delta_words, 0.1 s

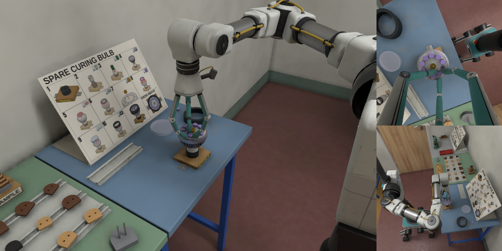R 6 524 713, 3 100 2, 5 1 -100, 18, tips 0 -14 199, 13 8 199, -14 9 199. Base. Camera 644, 0 57 82, 100 0 0

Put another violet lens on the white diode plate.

R left 3 up 19 away 20 ccw 2 open 6t500496500i503502500m498501501 B500500500
